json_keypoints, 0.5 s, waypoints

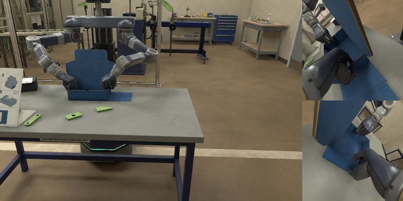R 525 -104 43, 3 9 -100, -1 100 9, 6, tips 16 36 122, 23 57 124, 6 57 123, -10 43 54, -22 42 51. L 477 132 39, -8 0 -100, 12 99 -1, 0, tips 18 -37 106, 19 -51 108, 6 -45 62, -11 -43 56, -22 -42 51. Base. Camera 1939 433 601, -92 -1 -40, -2 100 2
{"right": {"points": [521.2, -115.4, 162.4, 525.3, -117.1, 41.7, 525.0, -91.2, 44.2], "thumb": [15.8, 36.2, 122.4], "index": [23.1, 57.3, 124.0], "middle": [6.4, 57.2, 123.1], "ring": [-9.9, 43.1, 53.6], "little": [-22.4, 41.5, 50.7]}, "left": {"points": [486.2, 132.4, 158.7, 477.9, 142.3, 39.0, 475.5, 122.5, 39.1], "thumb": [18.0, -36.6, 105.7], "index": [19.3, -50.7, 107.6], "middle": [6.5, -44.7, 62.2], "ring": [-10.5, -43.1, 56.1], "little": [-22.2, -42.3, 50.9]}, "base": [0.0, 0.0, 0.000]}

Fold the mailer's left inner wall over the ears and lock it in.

{"right": {"points": [523.7, -115.4, 161.0, 527.7, -114.1, 40.6, 527.5, -94.0, 42.6], "thumb": [16.1, 43.1, 121.0], "index": [23.2, 54.9, 123.2], "middle": [5.4, 54.9, 122.4], "ring": [-9.9, 43.3, 56.5], "little": [-22.0, 41.6, 50.9]}, "left": {"points": [488.0, 132.2, 156.8, 479.6, 142.2, 37.1, 477.0, 122.3, 37.3], "thumb": [18.3, -49.3, 98.6], "index": [22.3, -39.2, 99.0], "ring": [-10.3, -43.0, 55.9], "little": [-21.7, -41.9, 51.3]}, "base": [0.0, 0.1, 0.000]}
